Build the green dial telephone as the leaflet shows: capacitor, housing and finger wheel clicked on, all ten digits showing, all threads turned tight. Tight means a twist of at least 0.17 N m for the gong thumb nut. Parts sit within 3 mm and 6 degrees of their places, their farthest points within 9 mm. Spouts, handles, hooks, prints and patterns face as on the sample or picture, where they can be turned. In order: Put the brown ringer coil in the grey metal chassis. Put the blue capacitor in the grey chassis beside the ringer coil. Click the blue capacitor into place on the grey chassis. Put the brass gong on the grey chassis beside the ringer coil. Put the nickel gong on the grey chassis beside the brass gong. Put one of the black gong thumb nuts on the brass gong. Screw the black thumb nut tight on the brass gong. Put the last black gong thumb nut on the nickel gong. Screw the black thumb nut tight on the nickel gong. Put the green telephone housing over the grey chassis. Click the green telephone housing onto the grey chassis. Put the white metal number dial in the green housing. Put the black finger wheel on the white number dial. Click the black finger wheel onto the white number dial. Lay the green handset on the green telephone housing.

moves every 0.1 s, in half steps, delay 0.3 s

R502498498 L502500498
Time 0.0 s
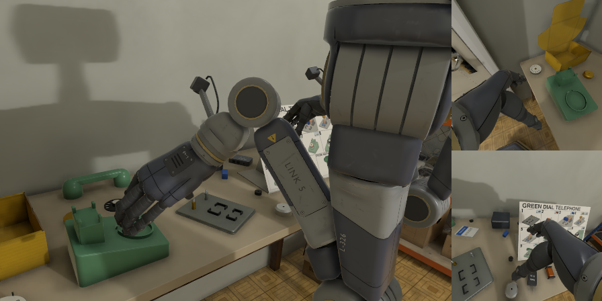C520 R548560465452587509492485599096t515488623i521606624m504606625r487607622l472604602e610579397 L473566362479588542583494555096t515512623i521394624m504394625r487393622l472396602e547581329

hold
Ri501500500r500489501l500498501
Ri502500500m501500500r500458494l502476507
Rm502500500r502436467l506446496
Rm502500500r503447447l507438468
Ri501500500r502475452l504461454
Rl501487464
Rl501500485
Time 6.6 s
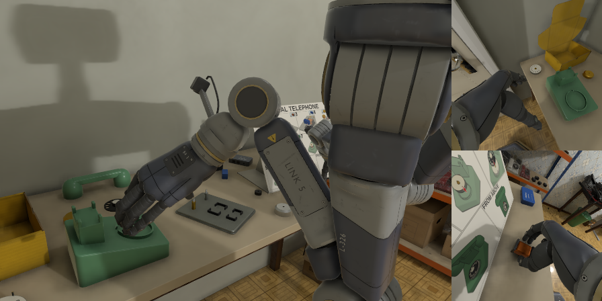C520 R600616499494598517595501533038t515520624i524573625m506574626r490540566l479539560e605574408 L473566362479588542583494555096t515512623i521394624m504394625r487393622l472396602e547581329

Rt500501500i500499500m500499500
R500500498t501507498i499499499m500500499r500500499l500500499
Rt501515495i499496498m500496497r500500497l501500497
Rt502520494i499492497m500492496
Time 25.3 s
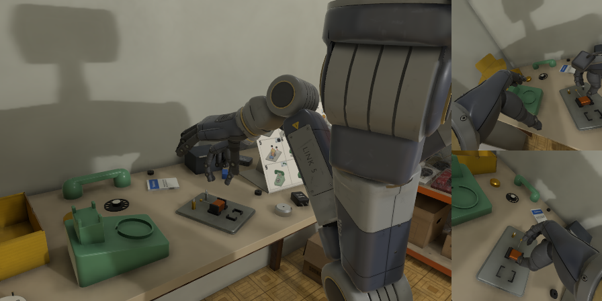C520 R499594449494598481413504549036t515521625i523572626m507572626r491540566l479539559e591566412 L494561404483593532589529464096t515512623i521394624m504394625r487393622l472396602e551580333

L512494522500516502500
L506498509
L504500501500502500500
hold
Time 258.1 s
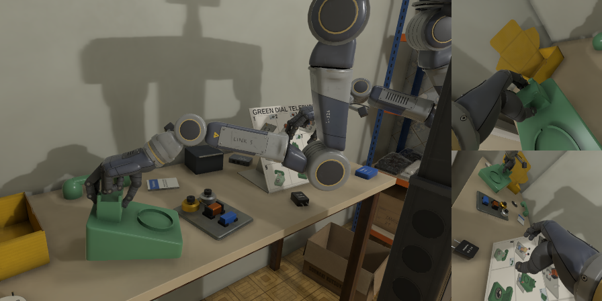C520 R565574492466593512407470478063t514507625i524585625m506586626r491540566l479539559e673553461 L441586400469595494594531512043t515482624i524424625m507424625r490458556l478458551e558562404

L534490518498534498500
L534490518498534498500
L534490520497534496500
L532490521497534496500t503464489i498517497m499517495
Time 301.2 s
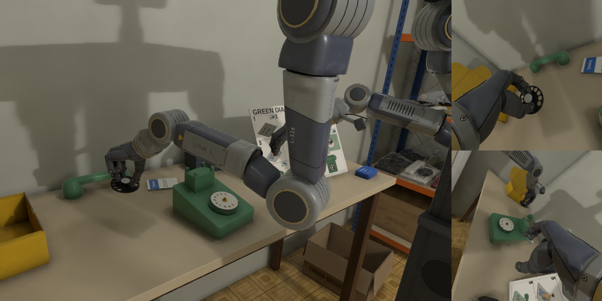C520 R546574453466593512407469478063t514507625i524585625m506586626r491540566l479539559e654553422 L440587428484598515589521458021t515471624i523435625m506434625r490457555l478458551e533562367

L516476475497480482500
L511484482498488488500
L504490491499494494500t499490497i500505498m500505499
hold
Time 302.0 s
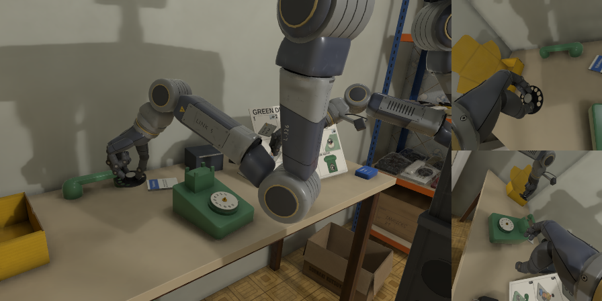C520 R546574453466593512407469478063t514507625i524585625m506586626r491540566l479539559e654553422 L445579420501599511598501481021t513471624i524436624m506433625r490457556l478458551e530562371

L502498498t502490498m500506498 B493482500
L508496499 B488470500
B484460501
B480452501
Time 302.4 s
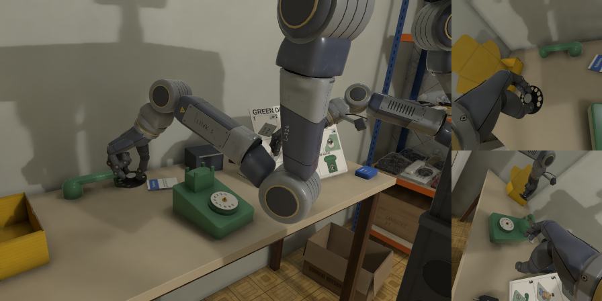C520 R548574453467594513407470478063t514507625i524585625m506586626r491540566l479539559e657553423 L447580420502599511598500481021t513471624i524436624m506433625r490457556l478458551e534562372

B478446500
B476444500
B477444501
B478447501
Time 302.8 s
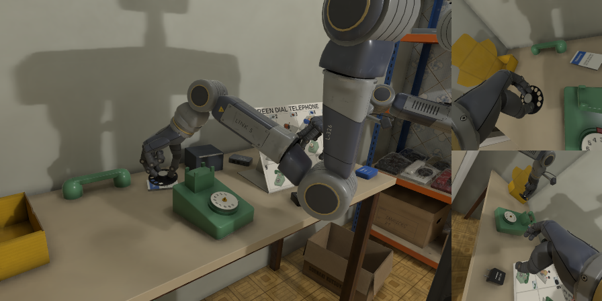C520 R568574458466593512407469478063t514507625i524585625m506586626r491540566l479539559e673552426 L467579425501599510598501481021t514471624i524436624m506434625r490457556l478458551e549562375

Lt503490497 B481453500
B484461500
B488471500
B493482500
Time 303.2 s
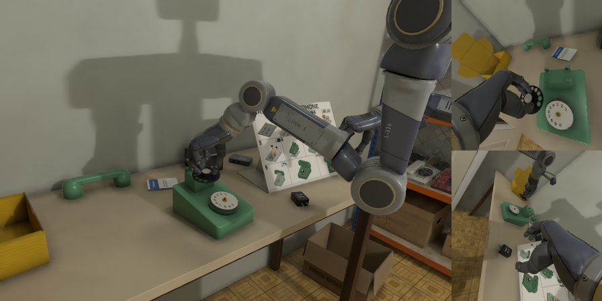C520 R597574465466593512407469478063t514507625i524585625m506586626r491540566l479539559e704553434 L496579431501599510598501481021t514471624i524436624m506434625r490457556l478458551e580562383

hold
hold
hold
hold
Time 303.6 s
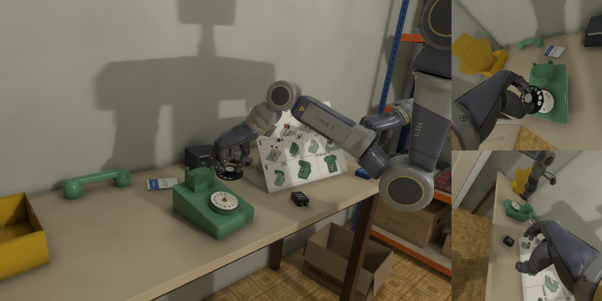C520 R606574467466593512408469478063t514507625i524585625m506586626r491540566l479539559e713553436 L506579433501599510598501481021t516471624i524436624m506434625r490457556l478458551e590562385

hold
hold
Lt500490497i499505499
hold
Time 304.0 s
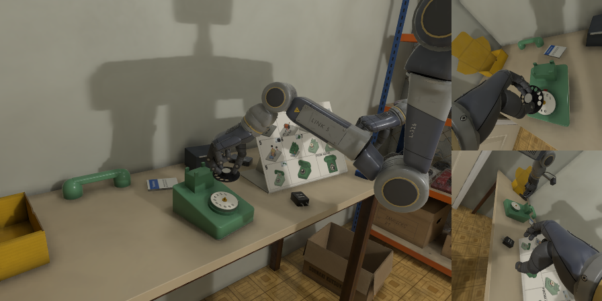C520 R604574467466593512407470478063t514507625i524585625m506586626r491540566l479539559e712553436 L504580433501599511598501481021t516471624i524436624m506434625r490457556l478458551e589562385

hold
hold
L502502498502492500500
L504504497502482500500
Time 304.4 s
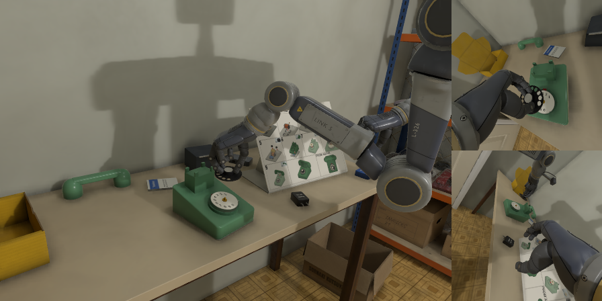C520 R605574467466593512407469478063t514507625i524585625m506586626r491540566l479539559e713553436 L505579433501599510598501481021t515471624i524436625m506434625r490457556l478458551e589562385

L506508499502474502500
L504510499504470501500
L502510500504468501500
L502510500504466501500
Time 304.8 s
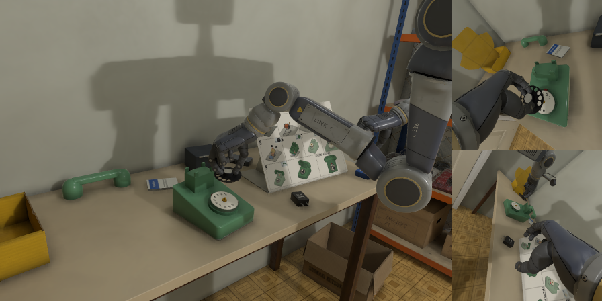C520 R605574467466593512407469478063t514507625i524585625m506586626r491540566l479539559e713553436 L505580433500599512600501493021t515471624i524436625m506434625r490457556l478458551e590562384

L504512499504468499500
L504512499502468500500
L504510501502466502500
L504510501504466501500
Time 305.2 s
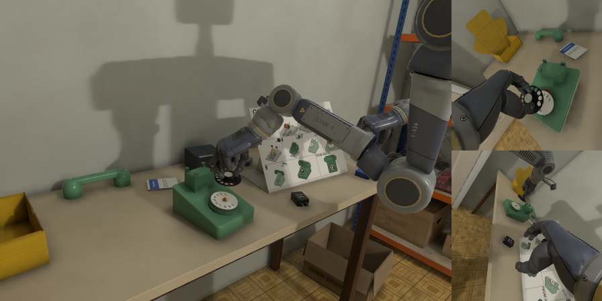C520 R605574467466593512407469478063t514507625i524585625m506586626r491540566l479539559e713553436 L505583433496599515598501518021t515471624i524436625m506434625r490457556l478458551e590562384

L504510499504468501500
L504510499504468501500
L504512499504468501500
L502512500502468502500
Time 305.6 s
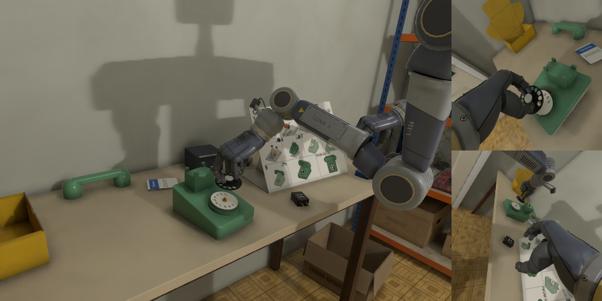C520 R605574467466593512407469478063t514507625i524585625m506586626r491540566l479539559e713553436 L505585434492598516592501540021t515471624i524436625m506434625r490457556l478458551e589562386

L500520502502468502500
L501530504502472502500
L497536505502484502500
L494536503
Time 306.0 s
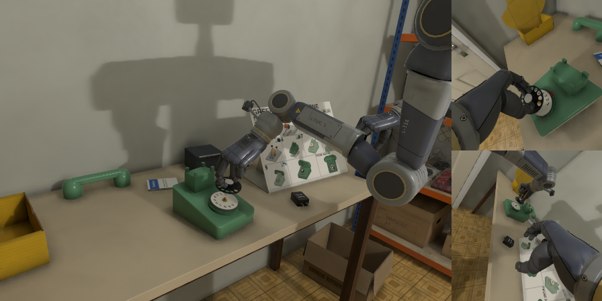C520 R605574467466593512407469478063t514507625i524585625m506586626r491540566l479539559e713553436 L505589434486598515577501564021t515471624i524436625m506434625r490457556l478458551e588562390

L498522500500498500500
hold
hold
hold
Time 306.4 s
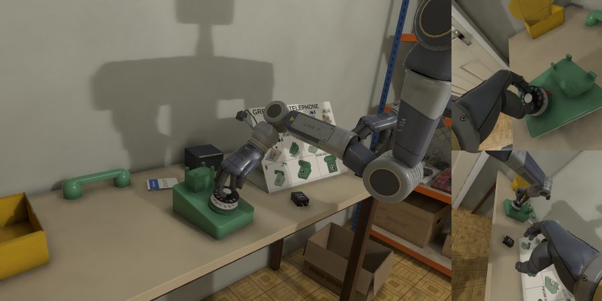C520 R605574467466593512407469478063t514507625i524585625m506586626r491540566l479539559e713553436 L504597435484598514572501570021t515471624i524436625m506434625r490457556l478458551e587561392

hold
L500502498
L500504500
L500506500500498498500
L498508500500496498500
L498508500
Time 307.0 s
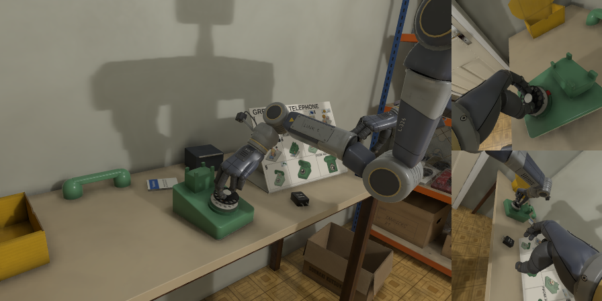C520 R605574467466593512407469478063t514507625i524585625m506586626r491540566l479539559e713553436 L504597435484598514572501570021t515471624i524436625m506434625r490457556l478458551e587561392

L498506502500498498500
L500508500
L500506500500498498500
L500504500
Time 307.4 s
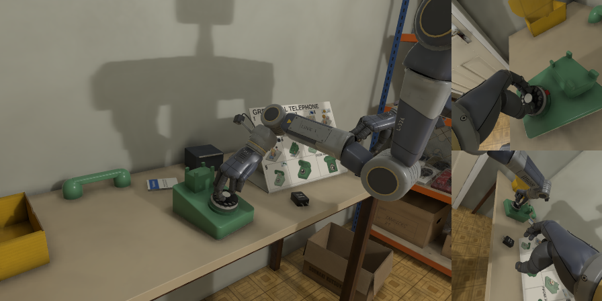C520 R605574467466593512407469478063t514507625i524585625m506586626r491540566l479539559e713553436 L504599436485598514570501571021t515471624i524436625m506434625r490457556l478458551e586561393

hold
hold
hold
L500500498
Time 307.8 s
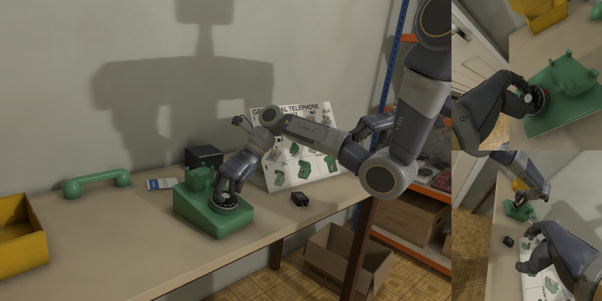C520 R605574467466593512407469478063t514507625i524585625m506586626r491540566l479539559e713553436 L504600436486598513569500572021t515471624i524436625m506434625r490457556l478458551e586561394

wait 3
Lt501494499i499503499m500503499
Lt500499500i500501500m500501500
Lt500501500i500499500m500499500
Lt500503500i500497500m500497500
Lt500504500i500496500m500496500
Lt500506500i500494500m500494500r500501501l500501501
Lt500507500i500493500r500501502
Lt501507501i500493501m500496500r500502506l500501504
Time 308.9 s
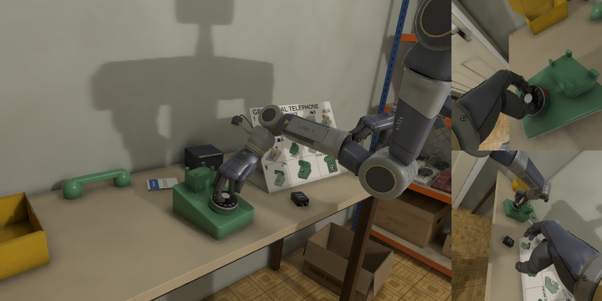C520 R605574467466593512407469478063t514507625i524585625m506586626r491540566l479539559e713553436 L504600436486598513569500572025t514473624i524434625m506432625r490457556l478458551e586561394

Lt501506501i500494501r500501504l501503505
Lr500502507l501502506
L502498500r500501505l500500503
L504490497m500501500r500501505l500499503
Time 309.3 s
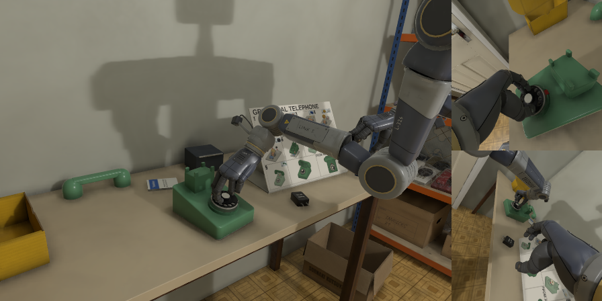C520 R605574467466593512407469478063t514507625i524585625m506586626r491540566l479539559e713553436 L504600436486598513569500572037t515479624i524428625m506427625r490459559l478459553e586561394

L505476495t501500500m500501500l500500502
L507464493t500493499i500503499m500502499r500500501
L509460492t500497500i500502500m500501500
L507462493t500496500i500502500m500502500l501500500
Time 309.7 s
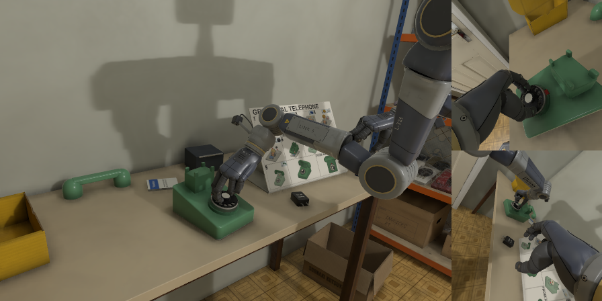C520 R605574467466593512407469478063t514507625i524585625m506586626r491540566l479539559e713553436 L504598436486598513569500572042t515482625i524424626m506426625r490460565l478460558e586561394

L505472495t500501500i500501500m500499500l501500501
Lm500499500
hold
hold
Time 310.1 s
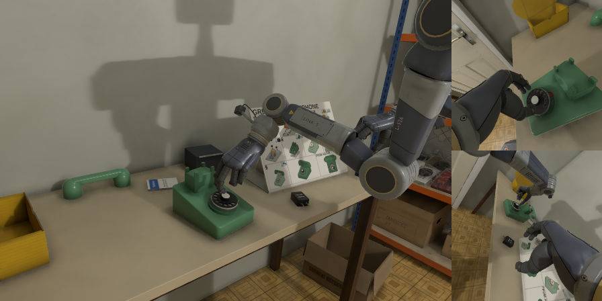C520 R605574467466593512407469478063t514507625i524585625m506586626r491540566l479539559e713553436 L505590434486598513569500572036t515478624i524426625m506428625r490460566l479461559e586561394

hold
L502506498t500496500i500504500m500504500
L502512500502500502500
L500516500t500496500i500504500m500504500
L500516500t500496500i500504500m500504500
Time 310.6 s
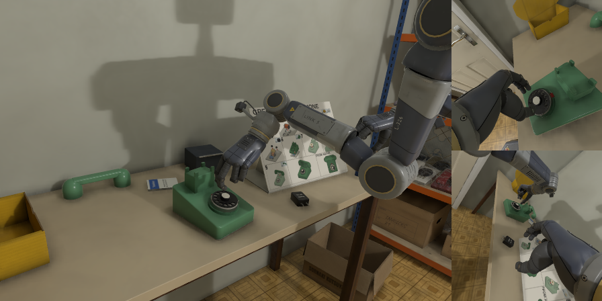C520 R605574467466593512407469478063t514507625i524585625m506586626r491540566l479539559e713553436 L505589434486598513569500572037t515479624i524427625m506427625r490460566l479461560e586561394

L498516498i500504500m500504500
L498516500500500502500t499497500i500504500m500504500
L500516500t499496500i500504500m500504500
L500512500i500504500m500504500
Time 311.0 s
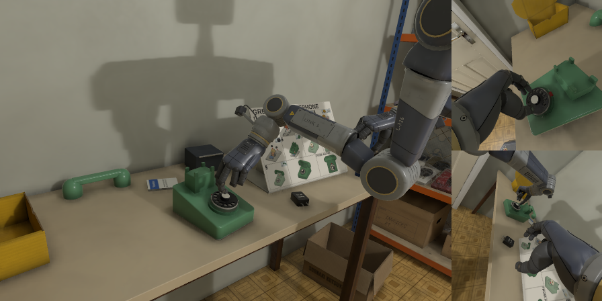C520 R605574467466593512407469478063t514507625i524585625m506586626r491540566l479539559e713553436 L505593435486598514569500572027t516474624i524433625m506432625r490460566l479461560e586561393

L500506500t500496500i500504500m500504500
Lt500496500i500504500m500504500
Lt500496500i500504500m500505500
Lt500496500i500505500m500505500
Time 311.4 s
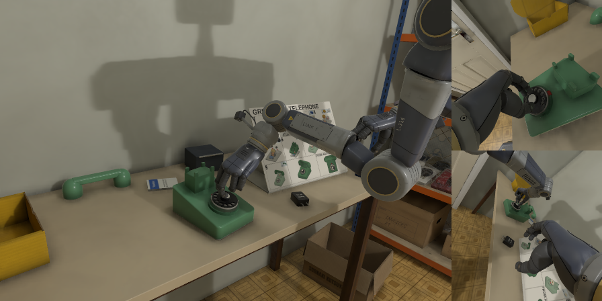C520 R605574467466593512407469478063t514507625i524585625m506586626r491540566l479539559e713553436 L505596435485598514569500572018t515470624i524437625m506437625r490460566l479461560e587561393

Lt500496500i500505500m500505500
L500502500t500496500i500505500m500505500
L500506500t500496500i500505500m500505500
L500510500t500496500i500505500m500504500
